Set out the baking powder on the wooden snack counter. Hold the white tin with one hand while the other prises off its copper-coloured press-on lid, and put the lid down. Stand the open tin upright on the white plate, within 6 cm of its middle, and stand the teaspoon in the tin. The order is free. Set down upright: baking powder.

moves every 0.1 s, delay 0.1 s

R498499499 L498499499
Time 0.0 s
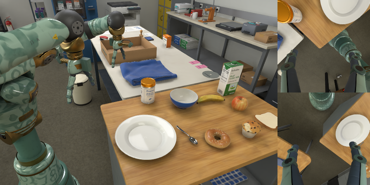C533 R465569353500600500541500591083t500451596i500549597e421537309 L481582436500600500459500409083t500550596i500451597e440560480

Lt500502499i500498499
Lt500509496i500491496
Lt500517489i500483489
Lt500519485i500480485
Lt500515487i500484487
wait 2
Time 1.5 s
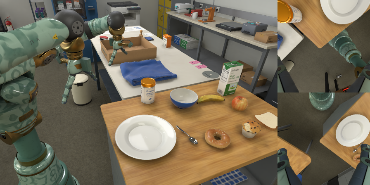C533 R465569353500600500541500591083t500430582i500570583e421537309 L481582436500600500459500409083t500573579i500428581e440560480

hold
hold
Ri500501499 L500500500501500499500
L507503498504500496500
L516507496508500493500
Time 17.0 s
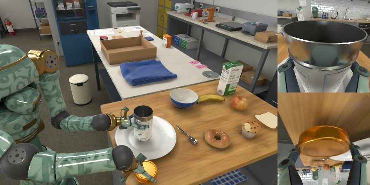C533 R509647346541585534437500578078t500456597i500545597e430599320 L509628391596514525525500403069t500540596i500459597e414641408

hold
hold
hold
R498498501
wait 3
R498501500 L499501500
R498503501 L499504501
R498504501 L499505501
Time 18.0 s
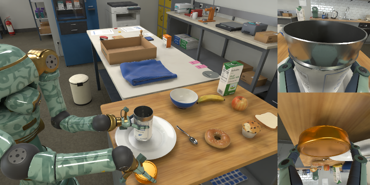C533 R509647346541585534437500578078t500456597i500545597e430599321 L509629391596514525525500403069t500540596i500459597e414642408

R498504501 L499504501
R498504500 L499504500
R498504500 L499505500
R498504501 L499504500
R498504501 L499504500
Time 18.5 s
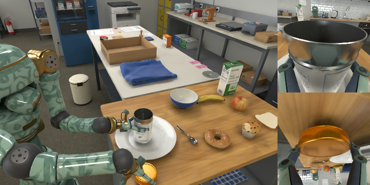C533 R509650346541585534437500578078t500456597i500545597e430600322 L509632391596514525525500403069t500540596i500459597e413642409

R498504500 L499504501
R498504500 L499504501
R498504501 L499504500
R498504501 L499504500
R498503501 L499504500
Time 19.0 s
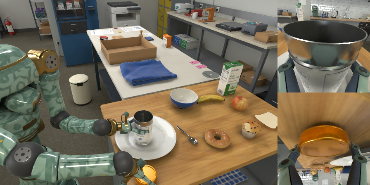C533 R509653346541585534437500578078t500456597i500545597e430602324 L509635391596514525525500403069t500540596i500459597e412642409

R498503500 L499504500
R498503500 L499504500
R498502500 L499503501e503500504
R498499500 L499499500e502500499
hold
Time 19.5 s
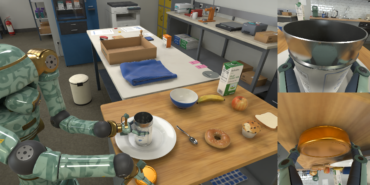C533 R509655346541585534437499578078t500456597i500545597e431602325 L509636391596514525525500403069t500539596i500459597e413642409

L499499500
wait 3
Rt500537498i500447491 Lt500467496i500551485
Rt500516502i500476503 L499499501t500486501i500524500
Rt500499500i500501500 Lt500501500i500499500
Rt500497500i500503501 Lt500503500i500497500
Rt500496500i500504499 Lt500504500i500496500
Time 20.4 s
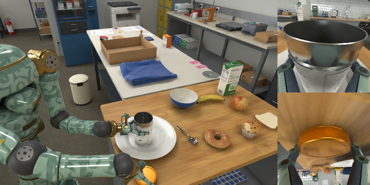C533 R510655346541585534437500578083t500453596i500549596e431602325 L509636391596514525525500403074t500542596i500457596e412642409

Rt500487495i500511494 Lt500513498i500487497
Ri500510493 Lt500514496
Rt500493496i500506496 Lt500509496i500492497
Rt500499499i500501500 Li500498499
Rt500501500i500499501
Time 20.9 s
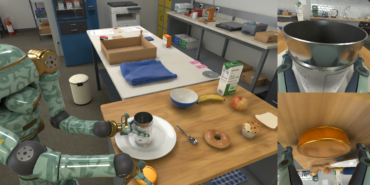C533 R510655346541585534437500578083t500442592i500558592e431602325 L509636391596514525525500403083t500556593i500445594e412642409

Rt500501500
Lt500500501
R498498501
R497494501 L499493500
R497489500 L499484500t500499500
R497483500 L499472500
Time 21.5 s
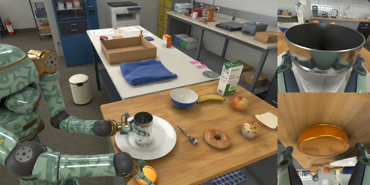C533 R509653346541585534437500578083t500443592i500557592e430601323 L509633391596514525525500403083t500556593i500445594e413642408

R497477501500499500500 L500463501
R493471499500495500500 L512467504499504505500
R487467498500490500500 L528475508498509512500e541491504
R481466497500485500500 L541490511498513518500e553487513
R477466496500482500500 L549505514499516522500e556482519
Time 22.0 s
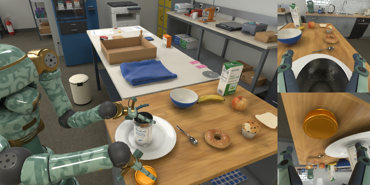C533 R504637345536585539426500568083t500443592i500557593e427596313 L520620394594531513514501401083t500555593i500445594e429638409

R476467496500481500500 L550512518500518523500e556476524
R477468497500481500500 L549513522501520524500
R480473497500483500500 L544512524502521522500
R483478497500486500500 L537510523502519519500
R487484498501490500500 L526507518502515514500
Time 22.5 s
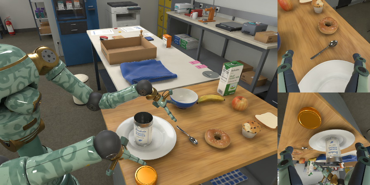C533 R493622343521585548408500540083t500443592i500557593e423591304 L546627406573567484477502403083t500555593i500445594e456621422

R491489498501494500500 L516505512501510509500
R494493499500497500500 L507502506501505505500
hold
L498500499500501500500
R498500500500500500500
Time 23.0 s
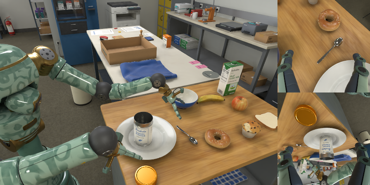C533 R491618342518585550406500535083t500443592i500557593e423590303 L551629409564573478467500406083t500555593i500445594e462613424

L498499500
hold
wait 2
L497499499
R498500499
hold
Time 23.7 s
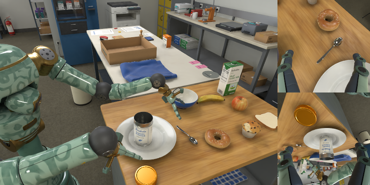C533 R491619342518585550406500535083t500443592i500557593e423590303 L551629409564573478467500406083t500555593i500445594e462614424

hold
hold
R499503500e503508504 L498503500e502501496
R499511500e503524507 L498511500e502510493
R499519500e503535509 L499518500e502517492
R498523501e503537509 L499522499e502520492
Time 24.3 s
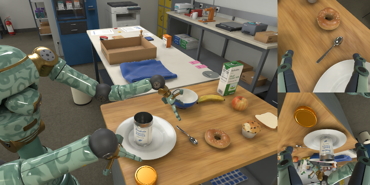C533 R491623342518585550406500535083t500443592i500557593e423599305 L550633409564573478467500406083t500555593i500445594e461618422

R498523500e502534508 L498523500e501520493
R498519500e503528506 L498519500e502519494
R498515500e504525505 L498514500e503518494
R498508500e504520505 L498507500e504514494
Re504510504 Le503505495
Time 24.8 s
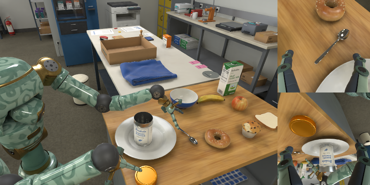C533 R491634342518585550406500535083t500443592i500557593e424615307 L551644409564573478467500406083t500555593i500445594e462630419

hold
hold
hold
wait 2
Lt500499501i500502501
Lt500496502i500504502
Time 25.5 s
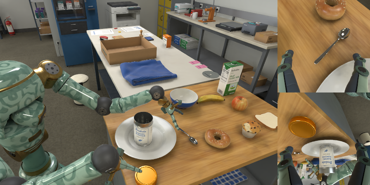C533 R491634342518585550406500535083t500443592i500557593e424616308 L551644409564573478467500406083t500555593i500445594e462630419

Lt500495503i500505503
Li500505502
hold
Li500502501
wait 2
L500502499t500492499i500511497
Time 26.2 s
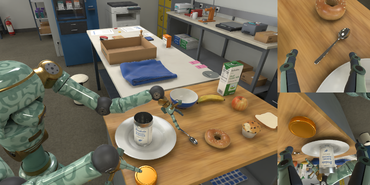C533 R491634342518585550406500535083t500443592i500557593e424616308 L551644409564573478467500406083t500550596i500451597e462630419

L501505498t500488496i500512496
L503508498t500488495i500511494
L504510498t500490492i500512490
L503511498t500487491i500511491
L501511498t500489493i500510494
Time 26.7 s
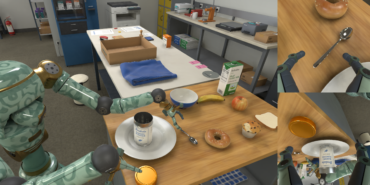C533 R491634342518585550406500535083t500443592i500557593e424616308 L553648408564573478467500406054t500534590i500469589e463629418

L500510498t500492496
L499510499t500494499i500503499
L499508500i500504500
L499505500t500498500i500503500
L498502500
